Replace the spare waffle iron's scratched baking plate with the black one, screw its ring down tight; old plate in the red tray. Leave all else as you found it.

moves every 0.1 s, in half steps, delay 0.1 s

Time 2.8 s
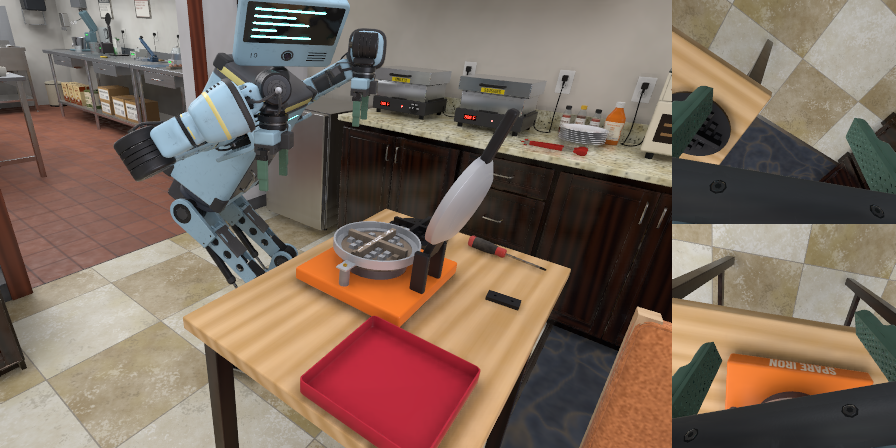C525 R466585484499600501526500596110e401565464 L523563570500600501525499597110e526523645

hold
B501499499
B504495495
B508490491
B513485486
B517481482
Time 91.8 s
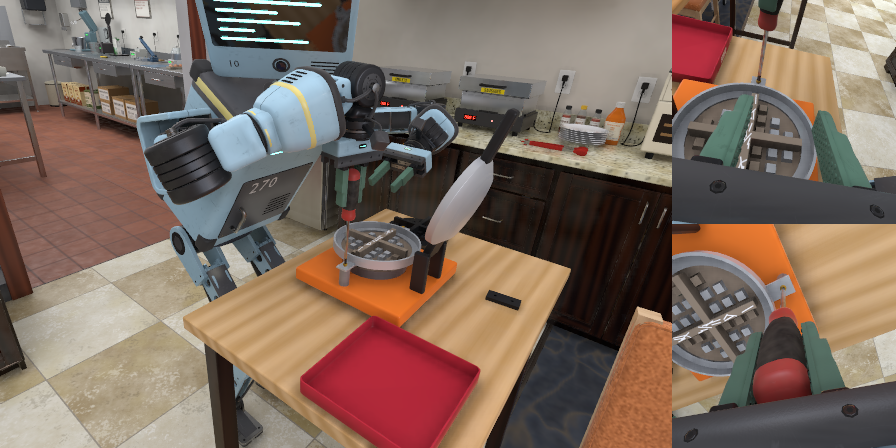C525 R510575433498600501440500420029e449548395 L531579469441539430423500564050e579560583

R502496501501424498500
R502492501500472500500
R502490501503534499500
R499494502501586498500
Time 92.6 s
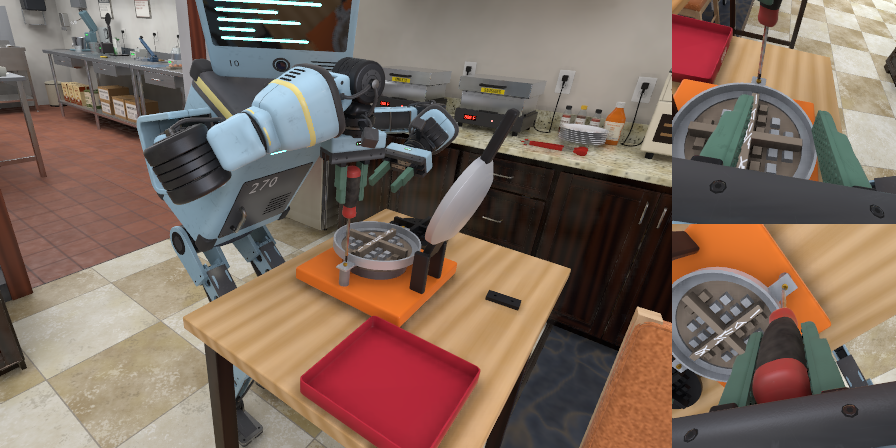C525 R511574433500600502404500473029e447546395 L531579469441539430423500564050e579560583

R500500500500618500500e487478501
R500500500502618501500
R500498500502618501500
R500498500500618500500e490480503
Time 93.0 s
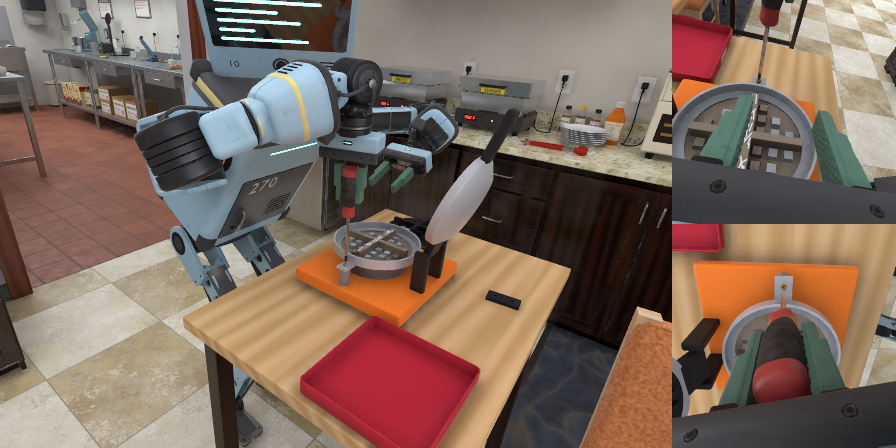C525 R511574433501600502412500548029e445542395 L531579469441539430423500564050e579560583

R501500498500620500500
R501500498500620500500e490476505
R503500499503618499500
R500498500503618499500e491474507
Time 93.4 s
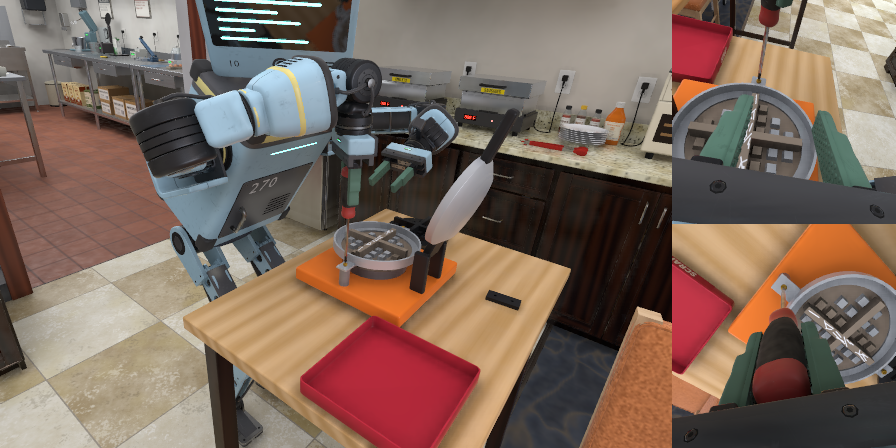C525 R511574433502600500494501600029e443537396 L531579469441539430423500564050e579560583

R500500500502618501500
R500498500500618500500
R500500500500618500500e495476509
R499500497502618501500
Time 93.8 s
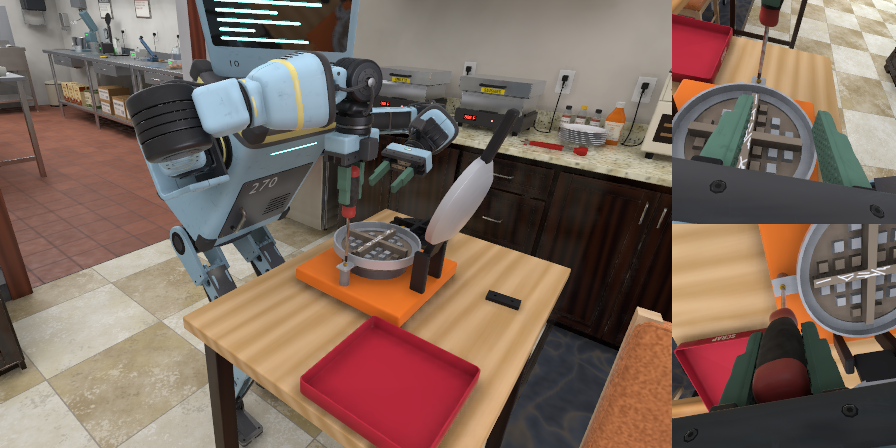C525 R511574433501600498574501567029e442532398 L531579469441539430423500564050e579560583

R499498497502618501500e492474510
R498500499500618500500
R500498500500618500500
R500500500500614500500e494476510
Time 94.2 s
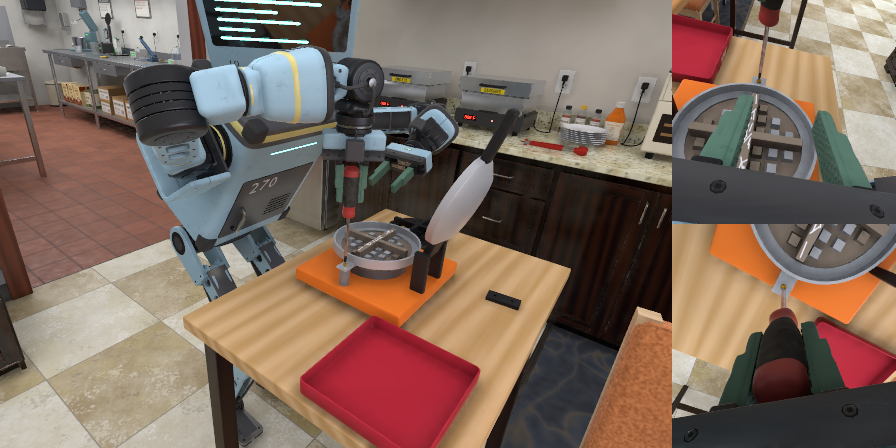C525 R510574432499600498599501484029e441527400 L531579469441539430423500564050e579560583

R500500500500578500500
R499498502500532500500
hold
hold
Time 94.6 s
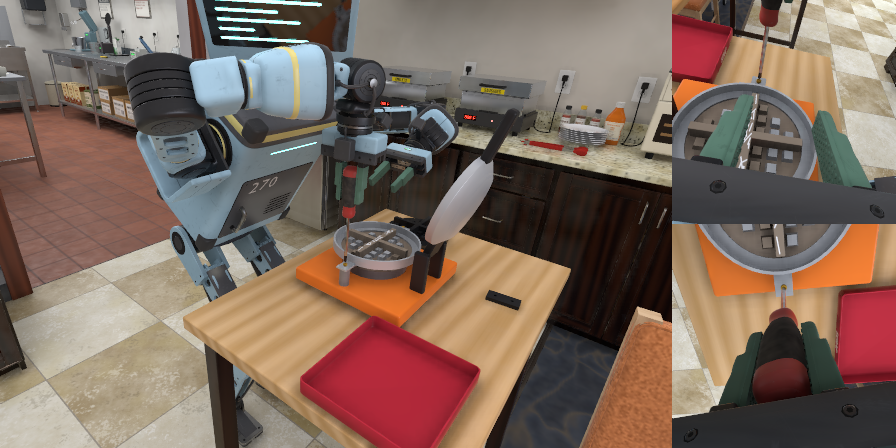C525 R510574432498600498587501451029e440524402 L531579469441539430423500564050e579559583

R499502497
R499506497
R500506500501500498500
R500506500
R500508500
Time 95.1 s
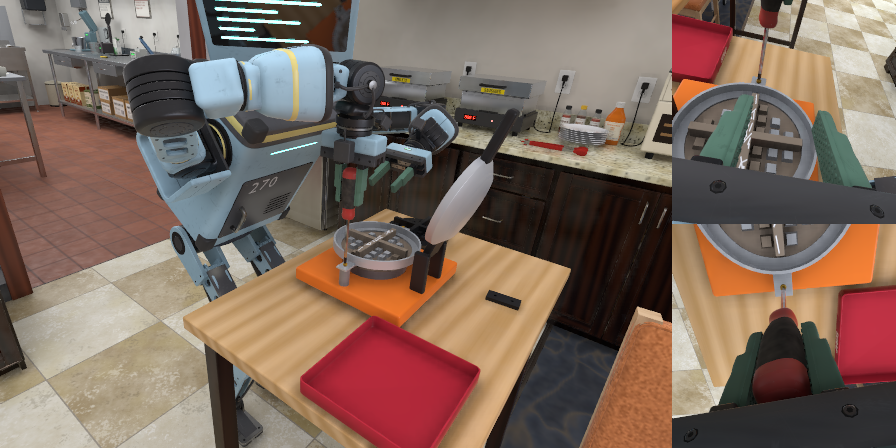C525 R510575432499600499587500451029e440525401 L531579469441539430423500564050e579559583

R500510500500494500500
R500508500498472499500
R501508498498444499500
R503508499499416502500e505516493
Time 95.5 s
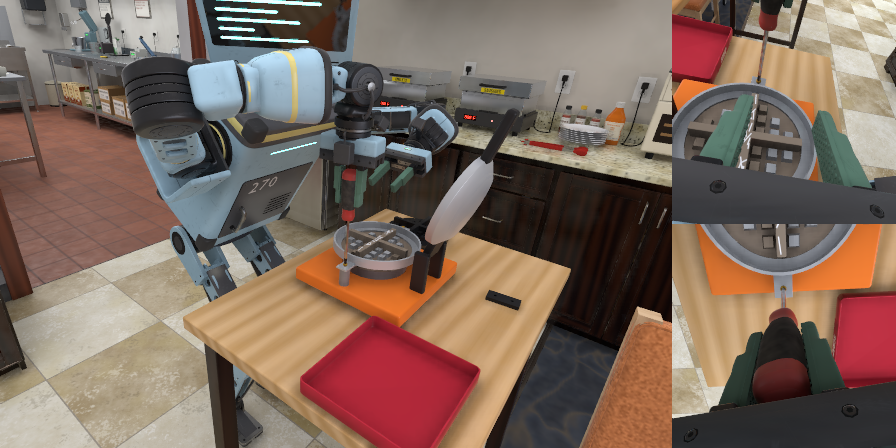C525 R510575432500600498593500464029e440527400 L531579469441539430423500564050e579559583

R503508499499398502500e505520491
R502508501498388499500e504526489
R500508500500386500500e502526488
R501508498500386500500e502524490
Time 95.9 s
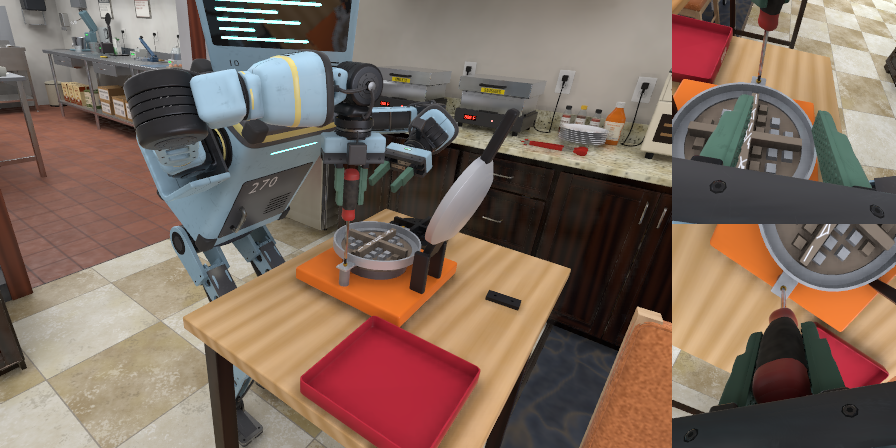C525 R511575433501600498592500539029e441531398 L531579469441539430423500564050e579560583

R503508499500386500500e504524491
R502508501500386500500e505524491
R502508501498386499500
R500508500498386499500
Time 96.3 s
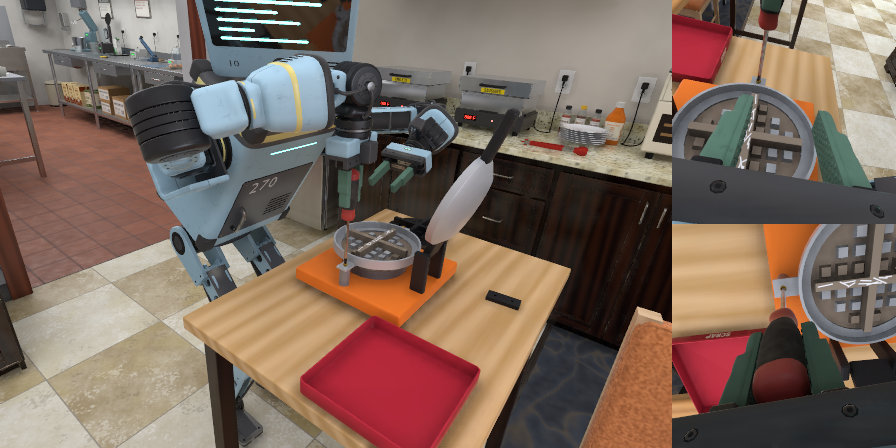C525 R511575433501600499542500591029e442534397 L531579469441539430423500564050e579559583

R500508500500386500500
R500508500500388500500e505524493
R500508500500386500500e506518496
R500508500500386500500e506520496
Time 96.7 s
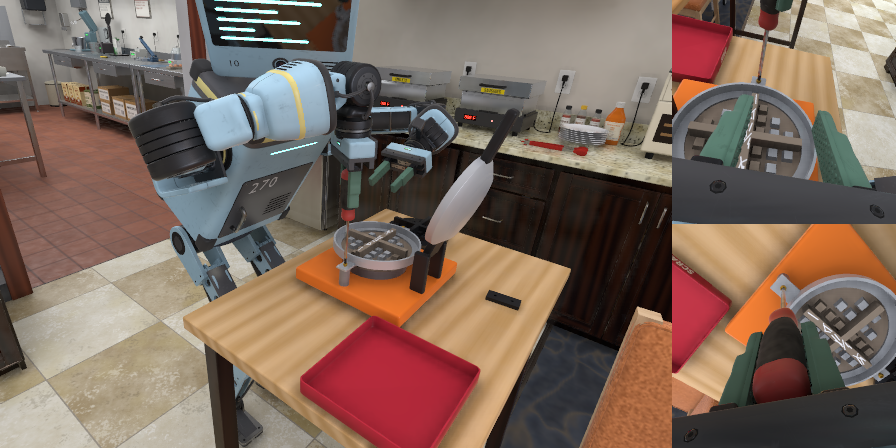C525 R511575433502600501451500587029e444540396 L531579469441539430423500564050e579559583

R500508500500386500500e508520497
R500508500498386499500
R500508500498386499500
R500508500500386500500e513524499
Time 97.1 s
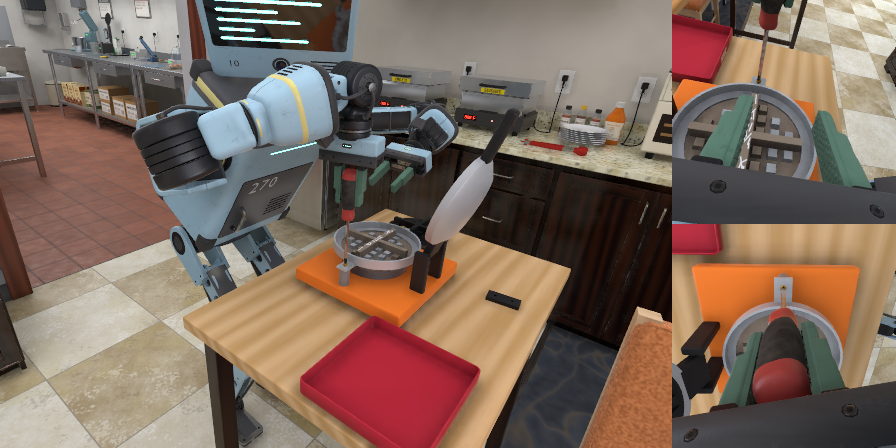C525 R510575433501600502405500530029e445543395 L531578469441539430423500564050e579559583

R501508498500386500500e507516498
R501508498500386500500
R503508499500386500500
R502504501500386500500
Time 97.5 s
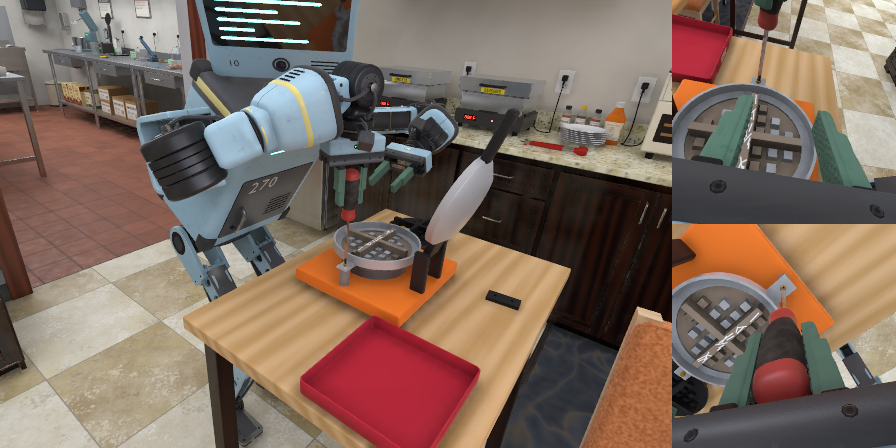C525 R510575433499600502414500448029e448547395 L531578469441539430423500564050e579559583

R502500501500394500500e508510501
R500496500500434500500
R500492500501484498500e492488499
R500492500501546498500e487480499
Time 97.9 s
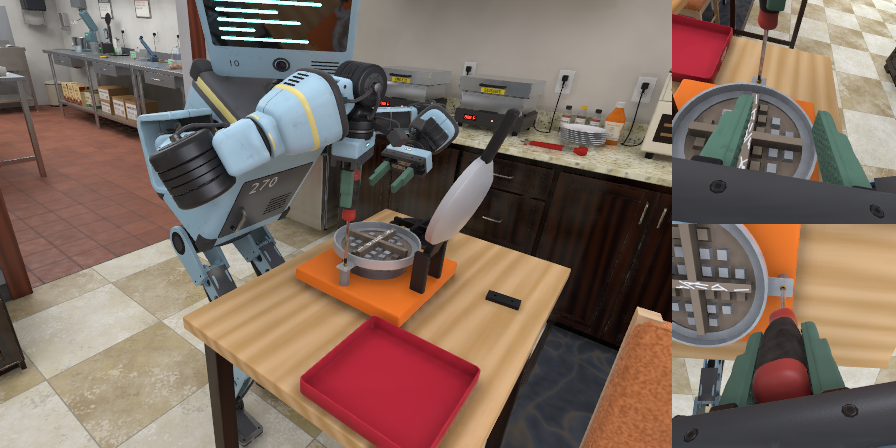C525 R511575433498600501469500405029e449548395 L531579469441539430423500564050e579559583

R500494500500594500500e489482500
R500498500500614500500
R500498500500618500500e487478501
R500498500502618501500
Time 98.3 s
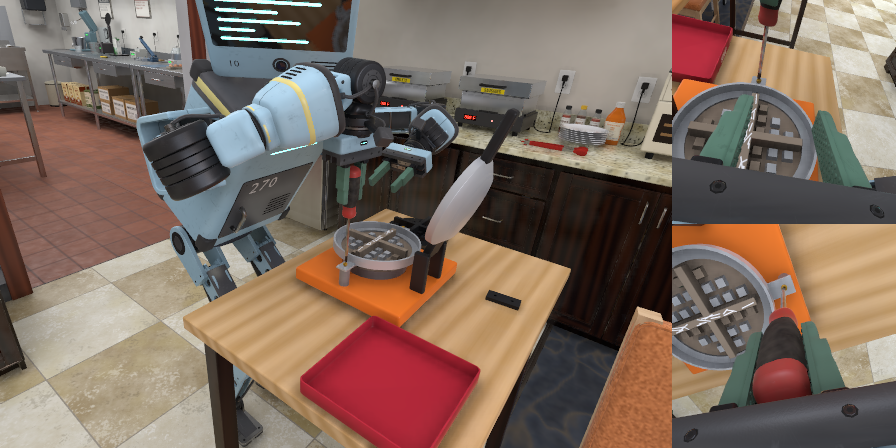C525 R511574433499600502415500447029e447544395 L531579469441539430423500564050e579560583

R499498502502618501500
R502500501500618500500e490480503
R500500500500618500500
R500500500501618498500e486476503
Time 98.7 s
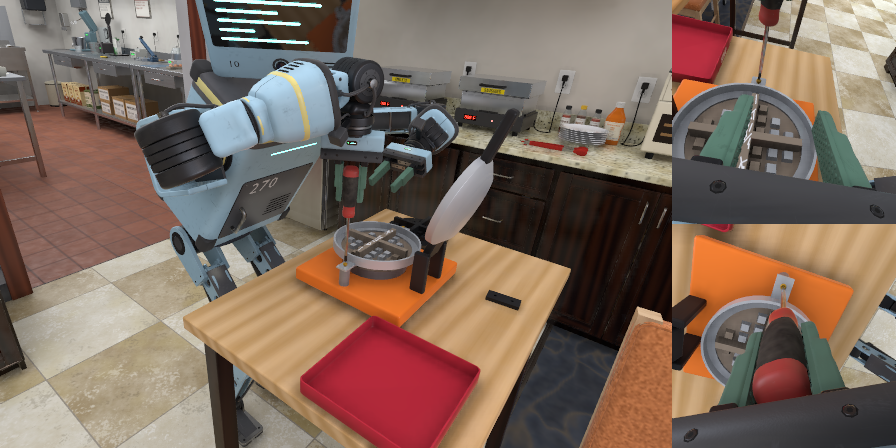C525 R511574433500600502402500522029e445541396 L531579469441539430423500564050e579560583

R500500500502618501500
R501498498502618501500
R503500499500618500500e491474507
R500500500500618500500
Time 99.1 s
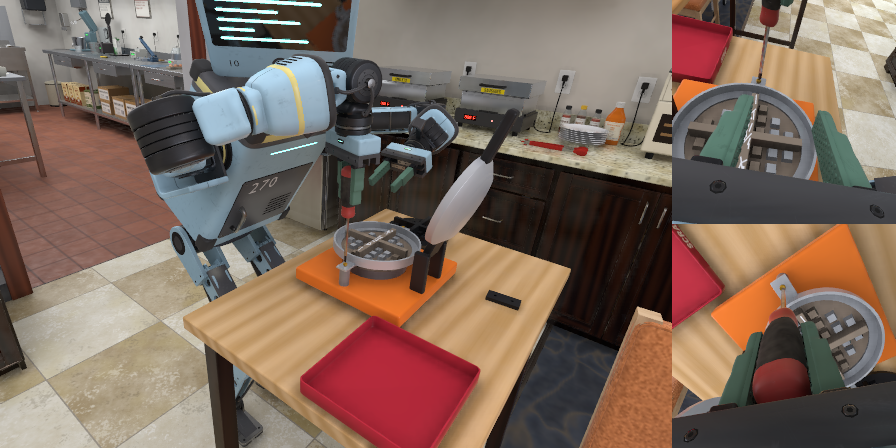C525 R511574433502600501456500590029e443537396 L531579469441539430423500564050e579560583

R500498500503618499500
R501500498503618499500e493478508
R501500498500618500500
R498498499500618500500e496474511
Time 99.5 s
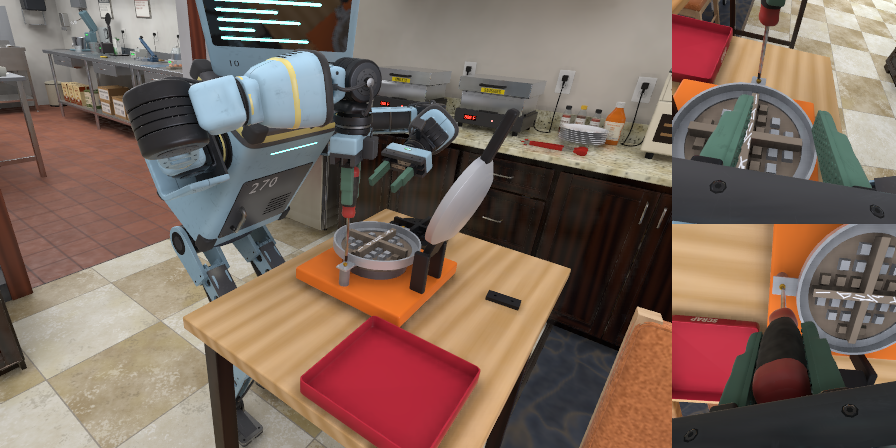C525 R511574433502600499542500591029e441531398 L531579469441539430423500564050e579560583

R498498499502618501500
R498500499502618501500e493474512
R500500500500618500500
R500498500500618500500e494472515
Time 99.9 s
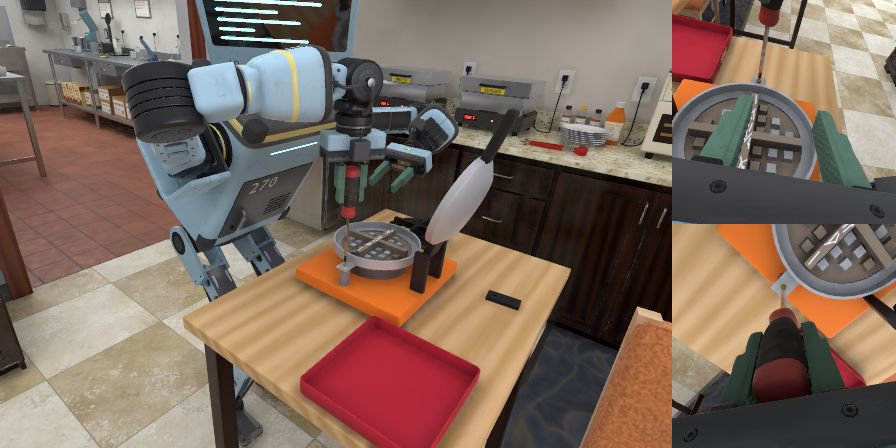C525 R510574432500600498599500513029e440524401 L531579469441539430423500564050e579560583

R500498500501610498500
R498500499500570500500
hold
R500500500500504500500
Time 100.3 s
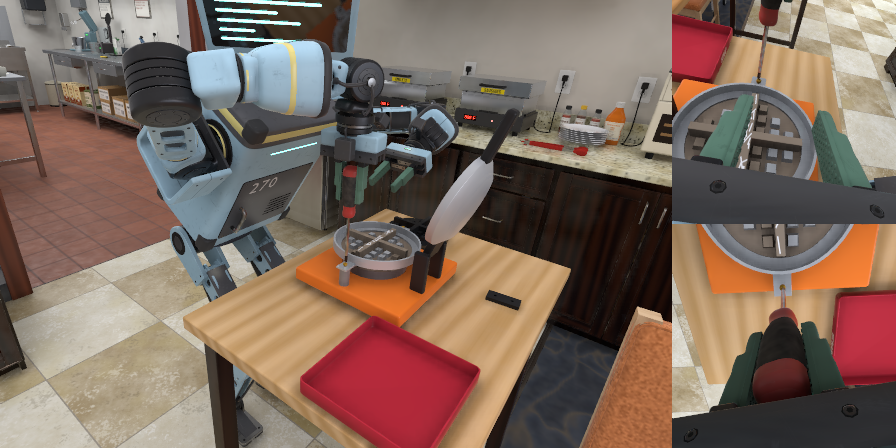C525 R510574432499600498587500451029e439521403 L531579469441539430423500564050e579560583

hold
hold
R501500498
R501502498
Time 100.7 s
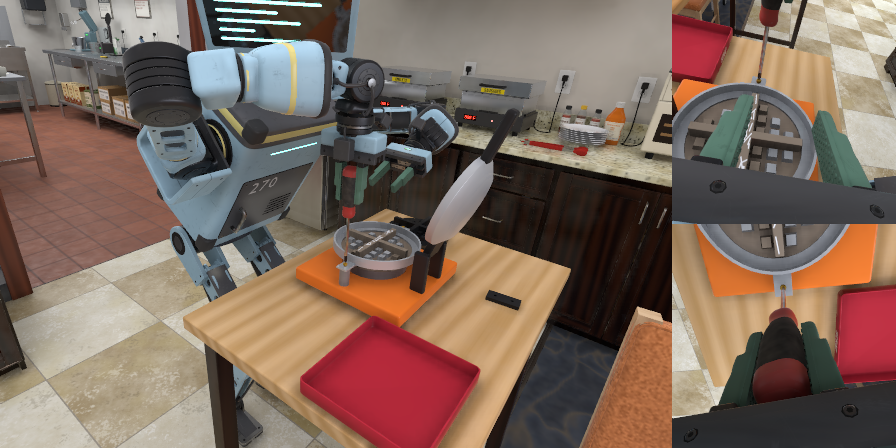C525 R510574432499600498587500451029e439521403 L531579469441539430423500564050e579560583

R500504500
R500506500
R500508500
R500510500500494500500
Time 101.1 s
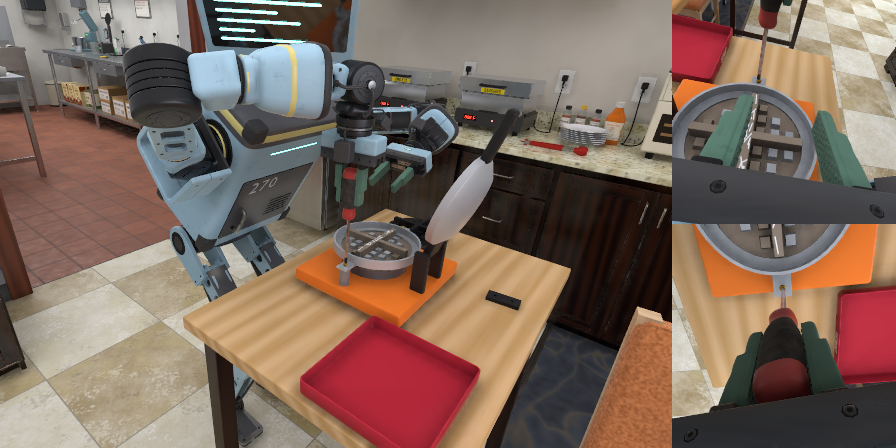C525 R510575432499600498587500451029e439521403 L531579469441539430423500564050e579560583

R500510500500472500500
R501510498500444500500
R503508499500416500500
R503506499500398500500
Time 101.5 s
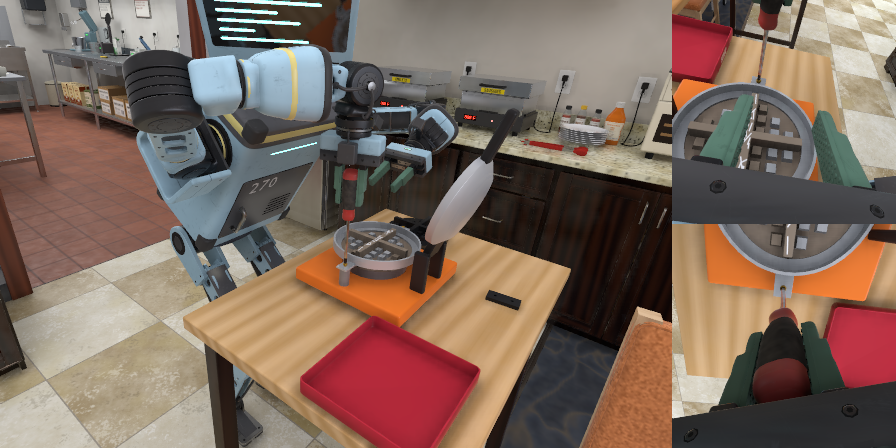C525 R510575432499600498599500488029e440525401 L531579469441539430423500564050e579560583

R502506501498390499500e505526487
R502506501498386499500
R502506501498386499500e504524489
R503506499500386500500
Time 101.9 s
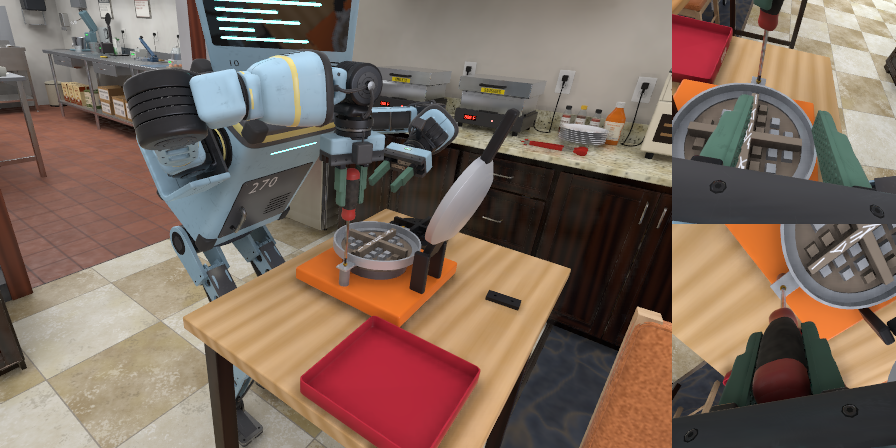C525 R511575433501600498576501565029e441530399 L531579469441539430423500564050e579559583

R501506498500386500500e502524490
R500506500498388499500
R502506501498388499500
R502506501498386499500e505522493
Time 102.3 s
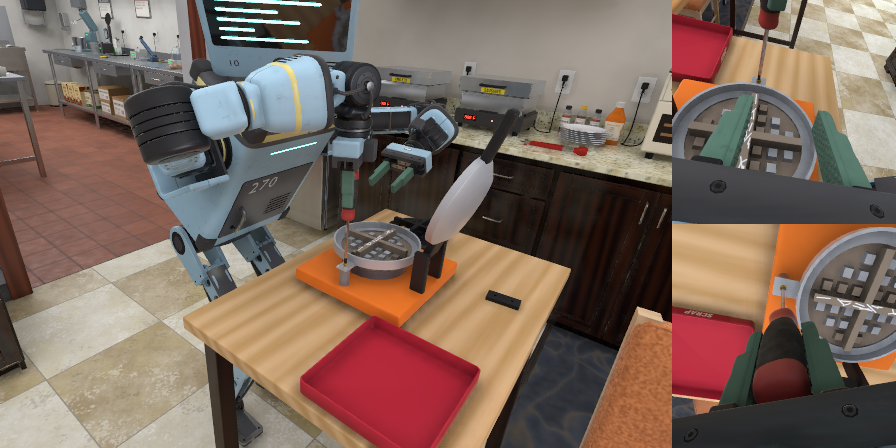C525 R511575433502600500501500600029e442535397 L531579469441539430423500564050e579560583

R502506501498386499500
R500506500498386499500
R500506500500386500500e507522494
R500506500500386500500
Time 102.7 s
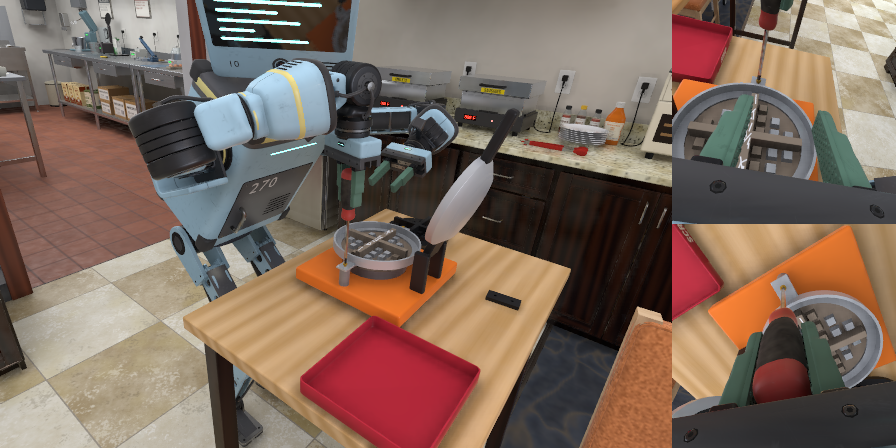C525 R511575433501600502426500567029e444540396 L531578469441539430423500564050e579560583

R500506500498386499500e506518496
R502506501498386499500
R503506499500386500500
R501506498500386500500e508522497
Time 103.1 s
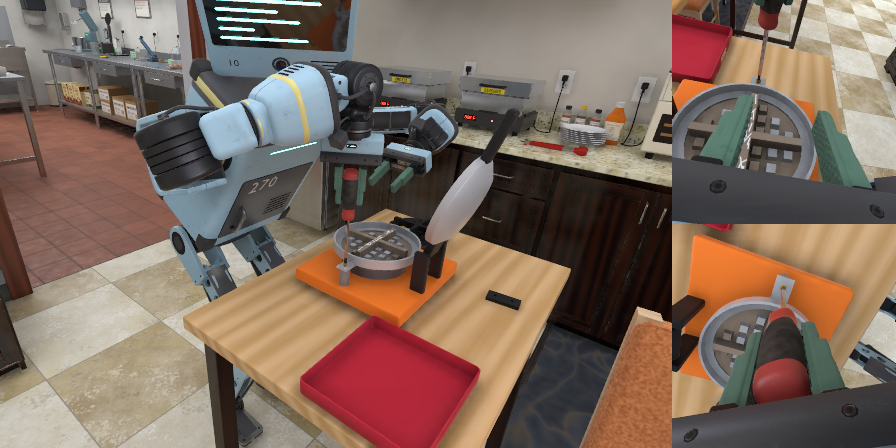C525 R510575433500600502400500499029e445542395 L530579469441539430423500564050e579559583

R501506498501388498500
R502506501499388497500e509518499
R502502501498386499500
R502500501500394500500
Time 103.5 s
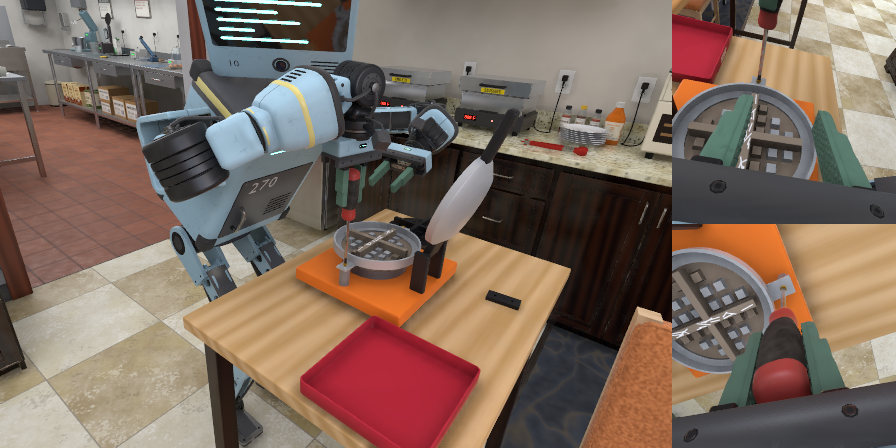C525 R510575433498600501434500425029e448546395 L530579469441539430423500564050e579560583

R503494499501434498500
R500490500501484498500
R499492502501546498500
R500496500502594501500
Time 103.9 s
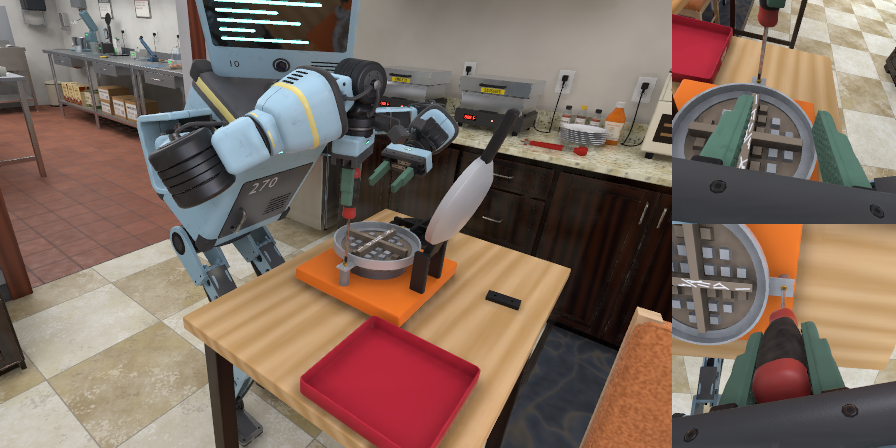C525 R511574433498600501463500407029e450548395 L531579469441539430423500564050e579560583

R500498500502614501500
R500498500500618500500e489482500
R499498502500618500500
R500500500500618500500e487478501
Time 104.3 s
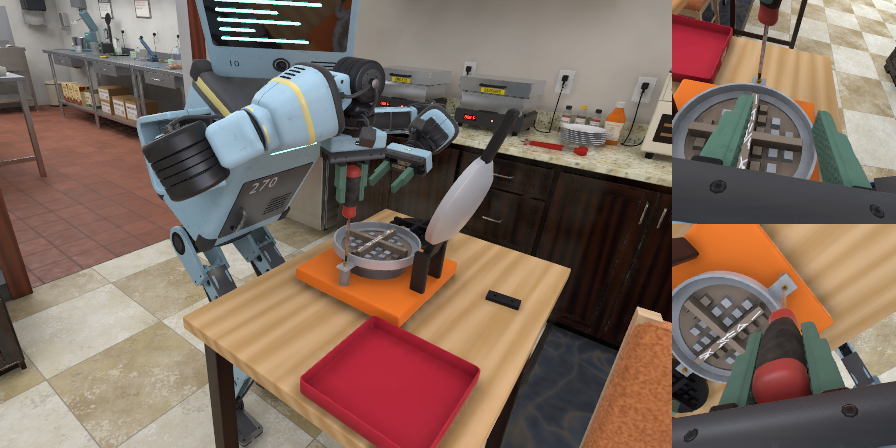C525 R511574433500600502403500478029e447545395 L531579469441539430423500564050e579560583

R502500501502618501500
R502498501503618499500e489480502
R500498500500618500500
R500500500500618500500e490474505
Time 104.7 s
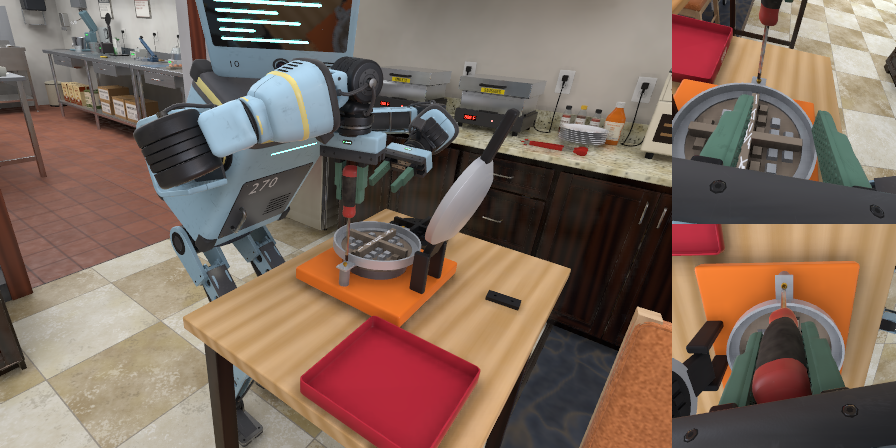C525 R511574433502600501421500562029e445540396 L531579469441539430423500564050e579560583

R501500498502618501500
R501498498503618499500
R501500498500618500500e492478505
R500500500500618500500
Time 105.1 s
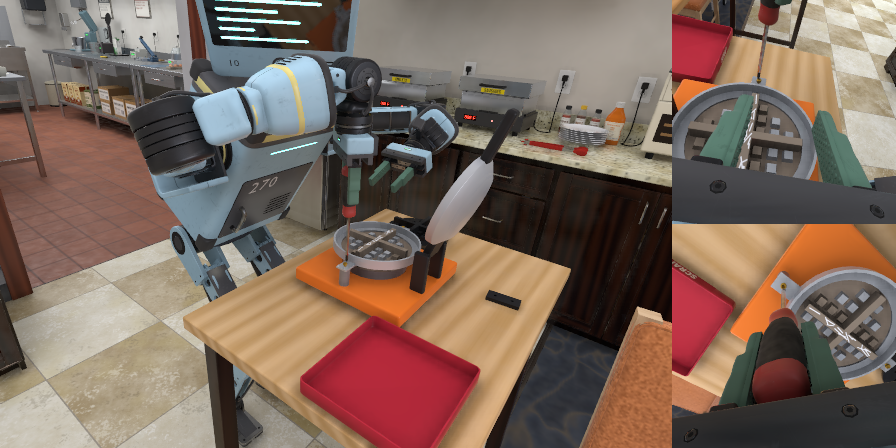C525 R511574433502600500488500599029e443537396 L531579469441539430423500564050e579559583

R500498500502618501500e493476508
R501500498503618499500
R499500497500618500500e494474510
R498500499500618500500
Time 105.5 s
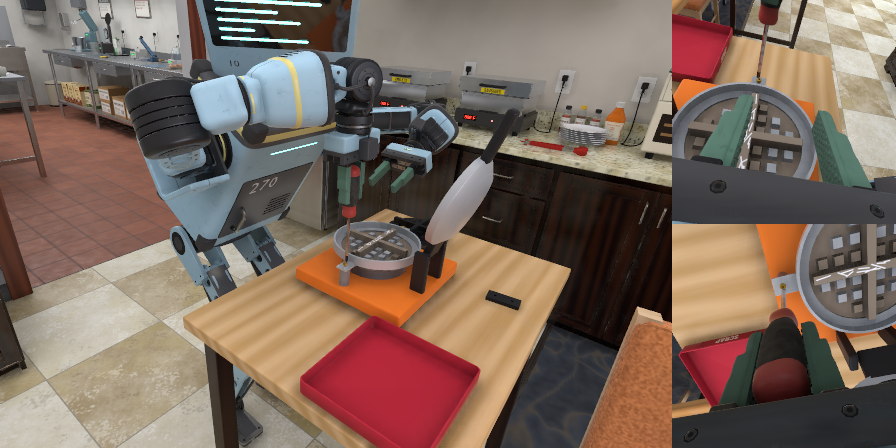C525 R511574432501600498570500572029e442532398 L531579469441539430423500564050e579560583

R500498500500618500500
R500498500503618499500e494476510
R498498499503618499500
R498500499500610500500e493474512
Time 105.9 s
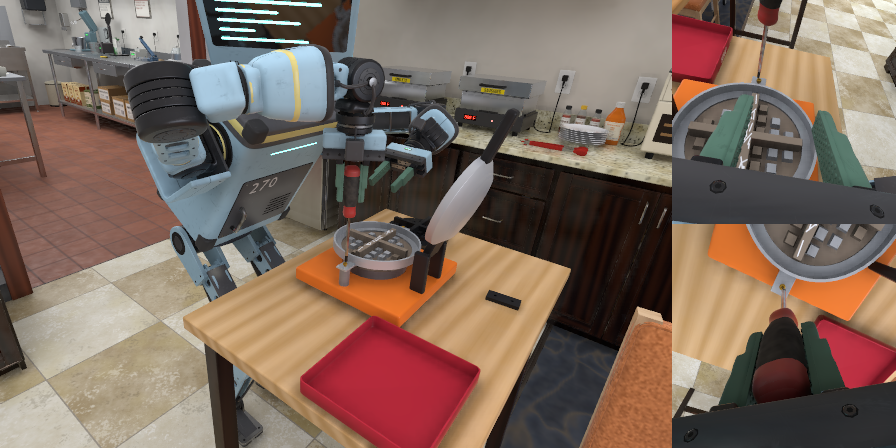C525 R511574432500600498600500491029e441527400 L531579469441539430423500564050e579560583

R500500500500570500500
hold
R500500500500504500500
hold
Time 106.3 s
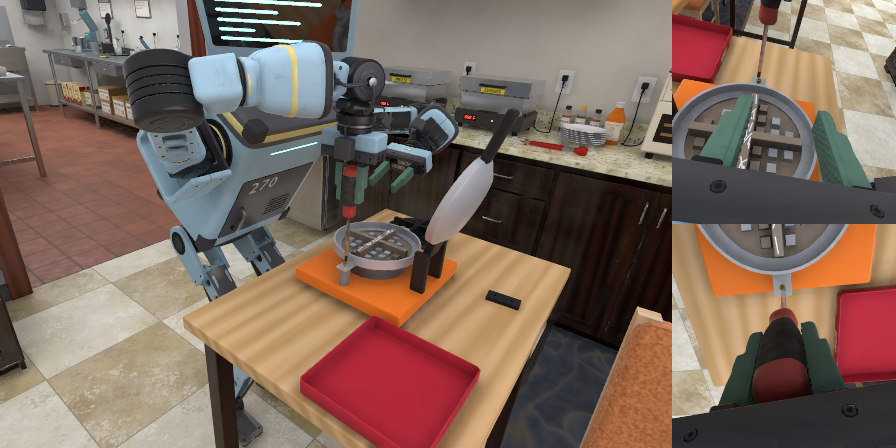C525 R511574432499600498587500450029e440523402 L531579469441539430423500564050e579560583

hold
R499502502
R497504501e503514493
R498504499e504518491
R500506500e505516493
R500508500
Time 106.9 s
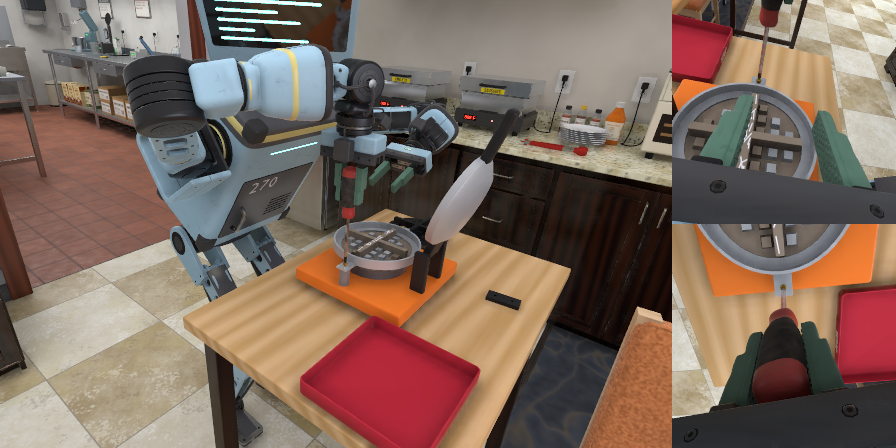C525 R510574432499600498587500450029e441526401 L531579469441539430423500564050e579560583

R500510500500494500500
R500506500499472502500
R501506498499444502500
R501506498499416502500
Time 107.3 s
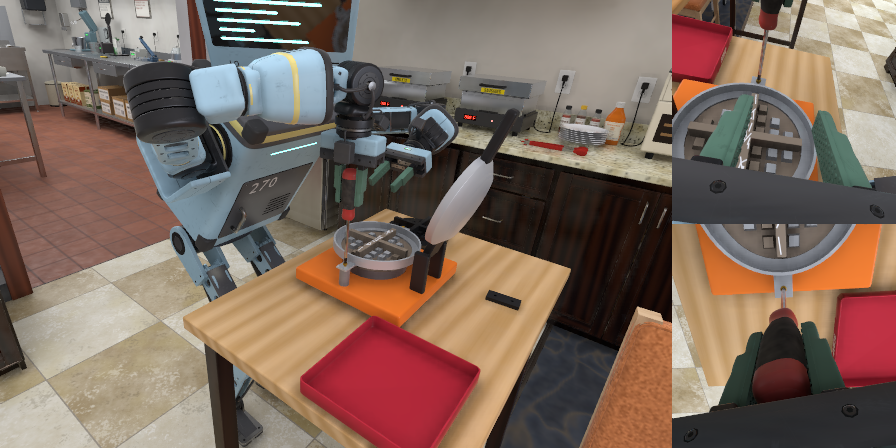C525 R510575433499600498593500464029e441528400 L531579469441539430423500564050e579560583

R501506498500398500500e504520491
R500506500500390500500
R502506501498388499500
R502506501497390501500e502514494
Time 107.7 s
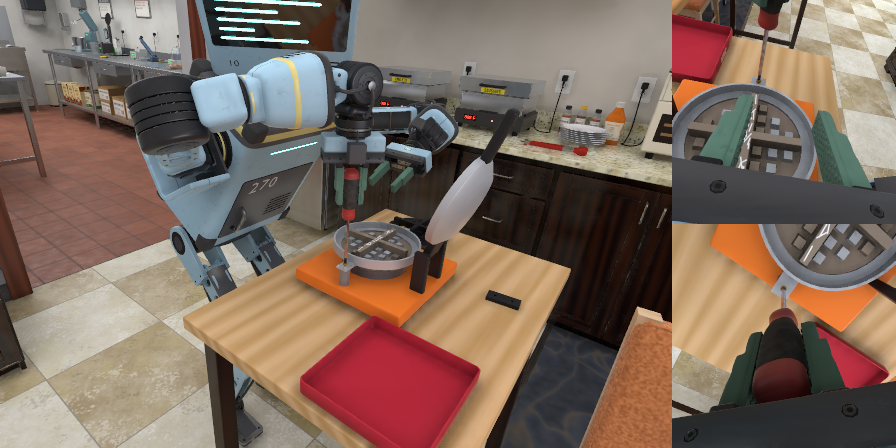C525 R510575432500600498596500528029e442531398 L531579469441539430423500564050e579559583

R503506499500394500500e499506497
R500506500500392500500
R500506500498388499500
R502506501498386499500e505522493
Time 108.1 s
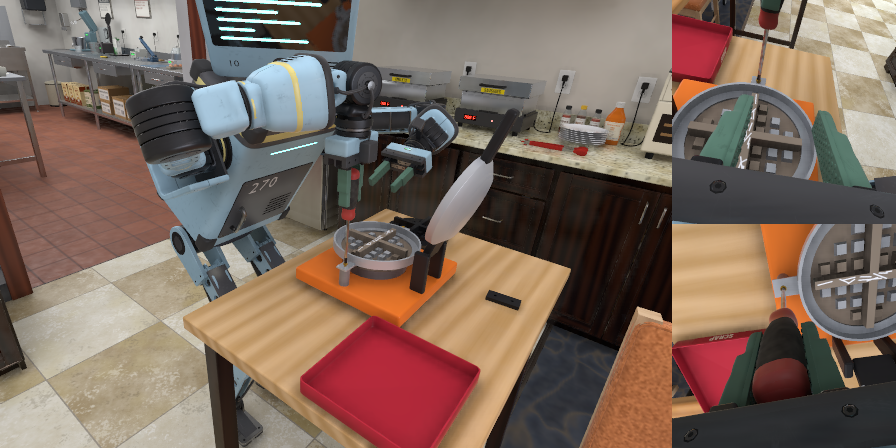C525 R511575433502600499536500593029e443536397 L531579469441539430423500564050e579560583

R502506501500386500500
R502506501498386499500
R500506500498388499500e506518496
R502506501498388499500
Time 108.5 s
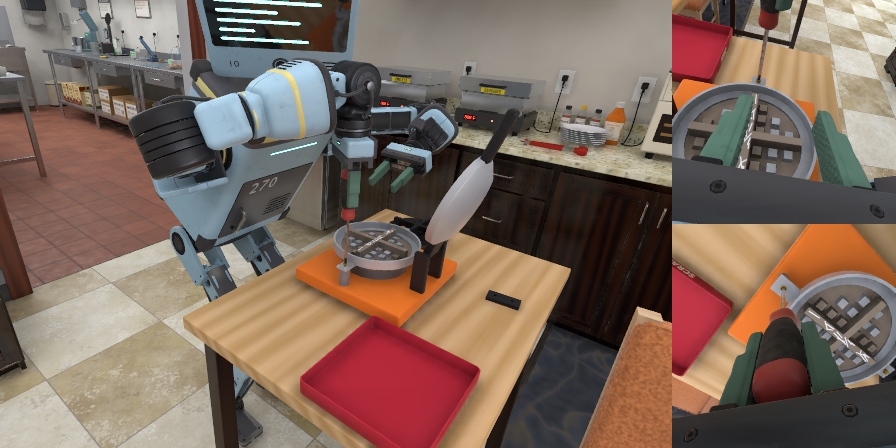C525 R511575433502600500454501589029e444540396 L531579469441539430423500564050e579560583

R500506500500386500500
R502506501500386500500e508520497
R500506500500386500500
R500506500500386500500
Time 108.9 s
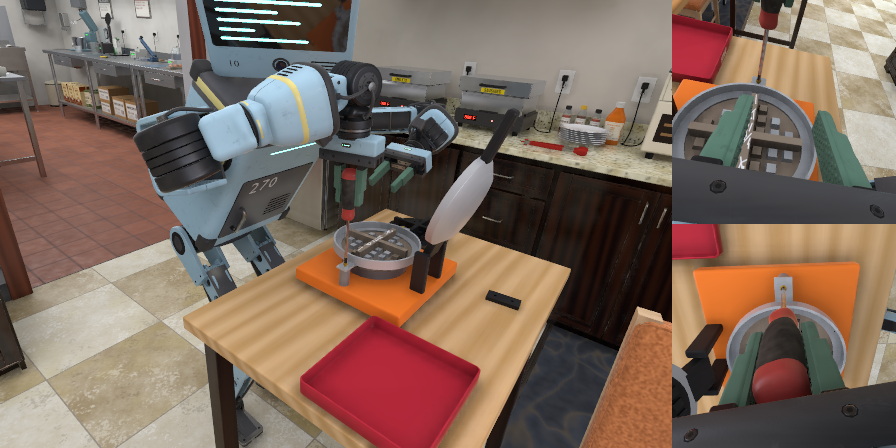C525 R511575433501600502403500525029e446544395 L531579469441539430423500564050e579560583

R500506500500386500500e509516499
R502506501500386500500
R502506501500386500500
R502504501500386500500e509518499
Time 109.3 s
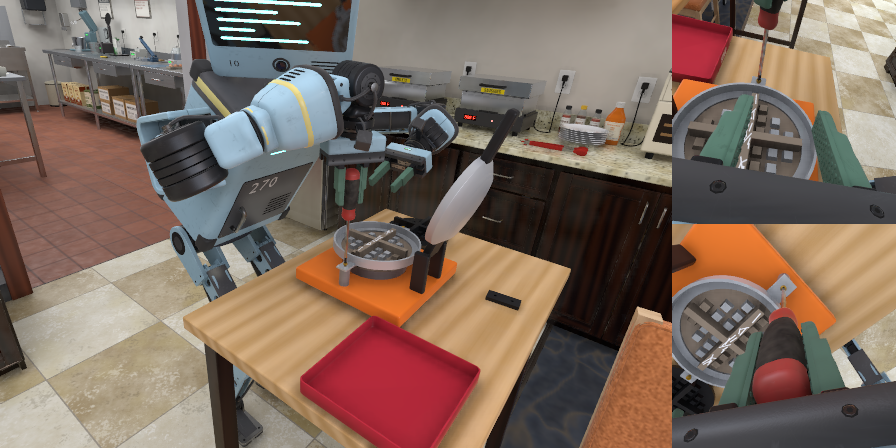C525 R510575433499600502418500443029e449548395 L531579469441539430423500564050e579560583

R500500500501390498500
R500496500501424498500e506502502
R502490501500468500500
R502484501e495480502
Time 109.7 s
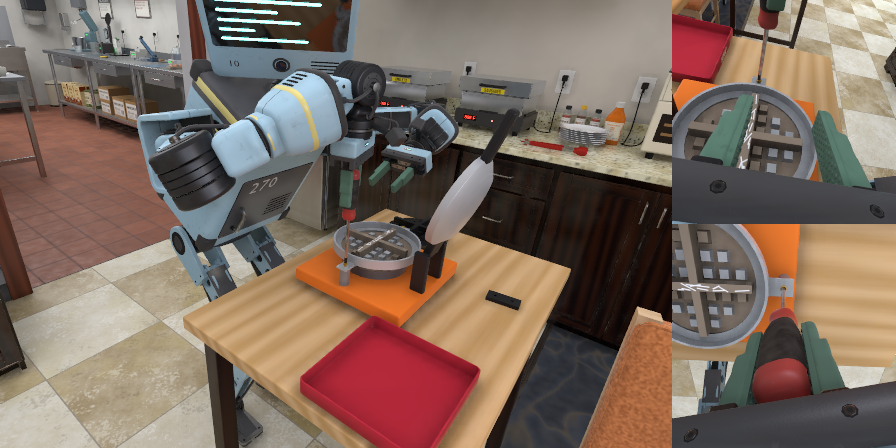C525 R510575433498600501467500406029e450549395 L531579469441539430423500564050e579560583

R499484502e492474503
Re493482502
R500496500
hold
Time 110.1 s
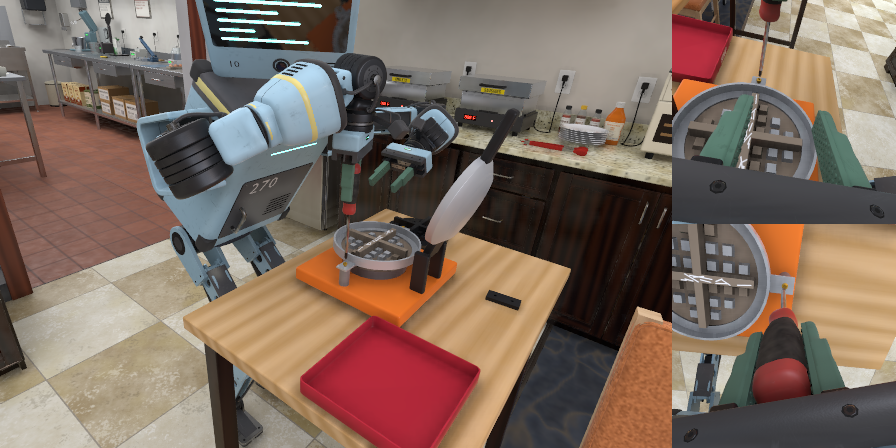C525 R510572433498600501470500405029e449545396 L531578469441539430423500564050e579559583

hold
R500492500500516500500e490478503 L499502502501500498500
R498482499500534500500e480452507 L497504501502502494497
R483474494500540500500e462444505 L497506503507508488500
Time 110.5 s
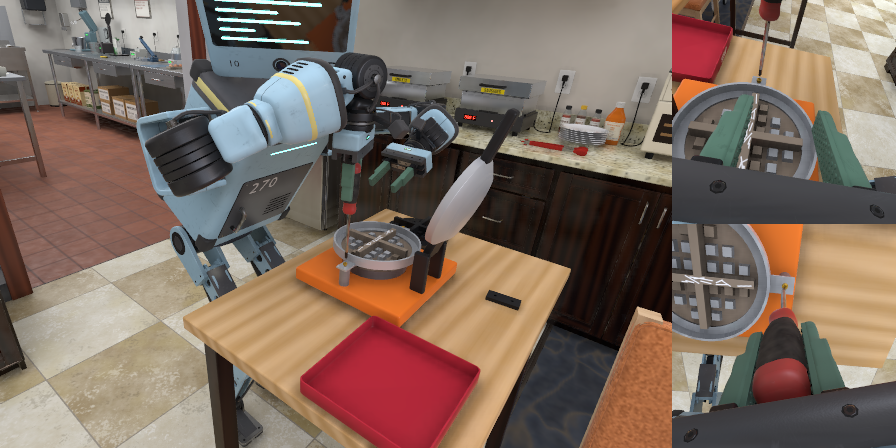C525 R511572433498600501465500406029e448543396 L531579469441540430423500564050e579559583

R465474486501540498500e449460498 L496510505509512482496
R440482477501538498500e434484488 L493514508511514476500
R423490471500538500500e421500483 L492516510515518472495
R415492470498538499500e416504485 L491518512519520467500
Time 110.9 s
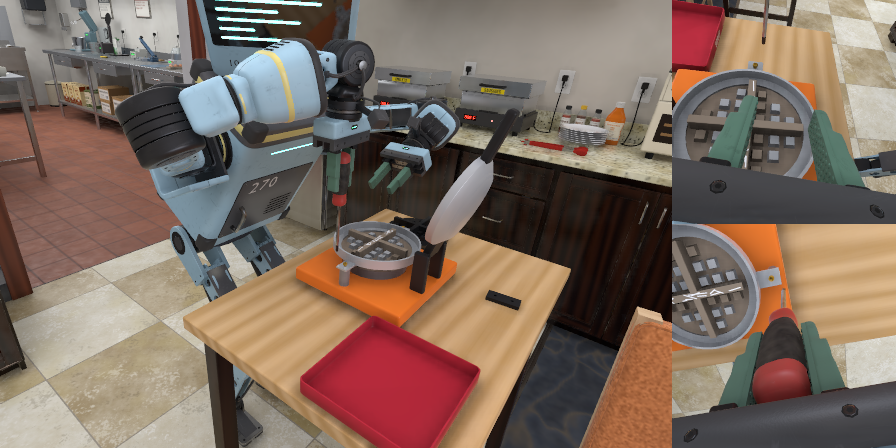C525 R503567430499600501439500421029e437535396 L530581470441551437429505570043e579555580

R415492470498538499500e413508488 L493520512521522463496
R427494472500540500500 L495518513521524463500
R442496478500540500500 L495518513521524463495
R461496485500538500500 L497520514521522463500
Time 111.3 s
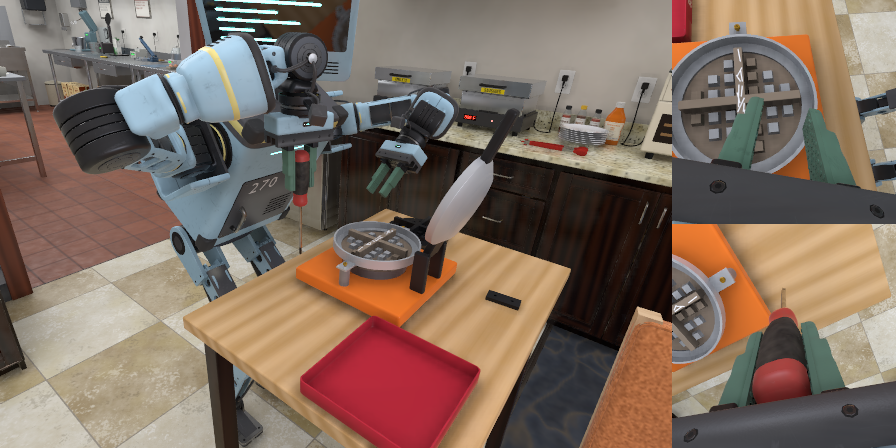C525 R484565423500600501416501446029e416537393 L528585473451576458446511584030e577543568

R476496491500536500500 L497520514519522462496
R489500496499522502500 L497518514519524462500
R498500499 L497516514521524463496
R502500501500500500500 L499516515521522463500
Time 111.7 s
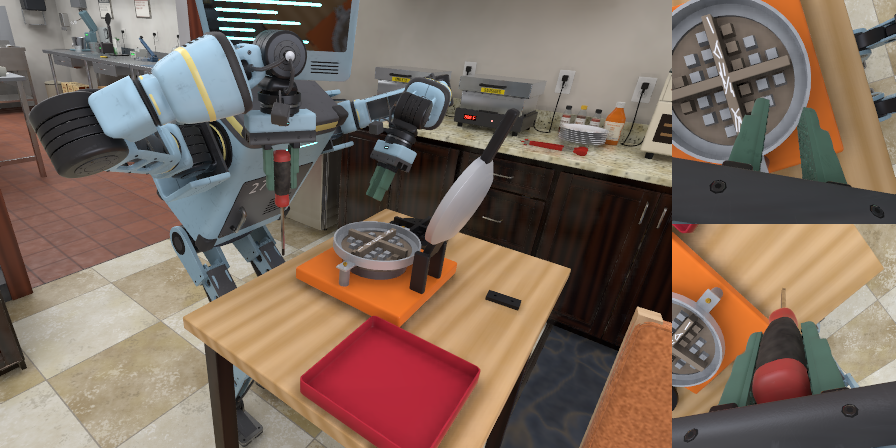C525 R479565421500600500407500464029e413538393 L527589476467591476463511592025e574537561

L499514513520522465496e470456450
L498514512517520466500
L498516510515518472500
L500532506512512481500
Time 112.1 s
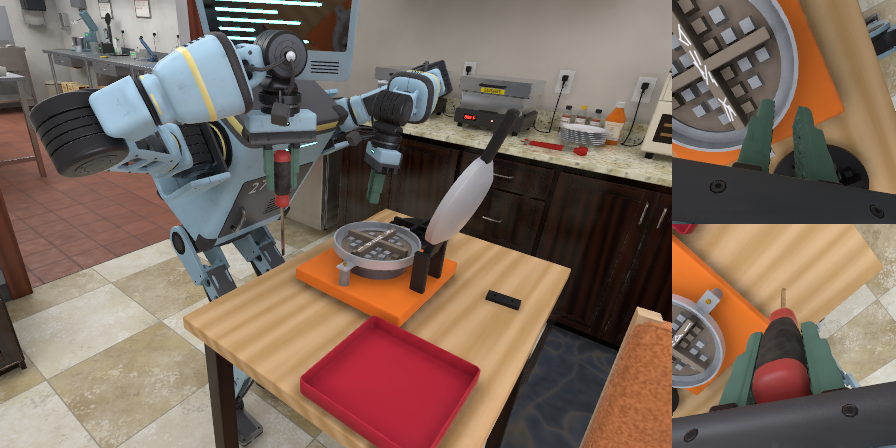C525 R480565421500600500407500464029e413538393 L527592479490599494481504598017e568528550

L501546503506508490500
L501544503
L499528502
L497514501
